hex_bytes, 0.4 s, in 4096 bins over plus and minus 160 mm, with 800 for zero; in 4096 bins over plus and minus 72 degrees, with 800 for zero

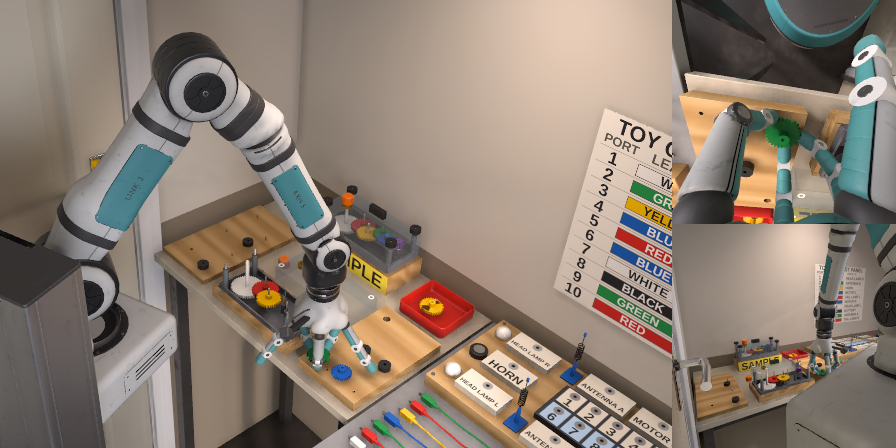R 41 1091 1125, 0 100 0, 3 0 100, 35, tips 0 -25 146, 104 -34 136, 15 20 146, -15 21 146, -101 -33 139. Base. Camera 1928, 4 58 82, 100 -7 0

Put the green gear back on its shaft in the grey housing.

80480A7B2801801807DF58008008007A081D83980080080080080080084881C82D800800800
